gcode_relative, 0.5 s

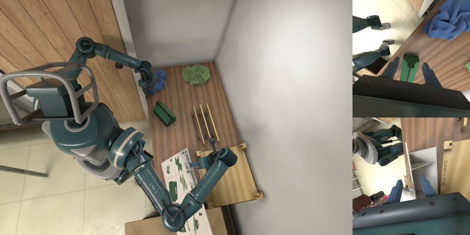R 170 -500 299, -23 42 -88, 68 -58 -45, 46. L 454 -23 198, -3 -5 -100, 94 -35 -1, 60. Base. Camera -24 -460 1179, 37 18 -91, 51 -86 4

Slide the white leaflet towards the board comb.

T1 G91 G1 X-35.7 Y-47.7 Z0.3 A-0.4 B3.9 C-1.9 S45.7
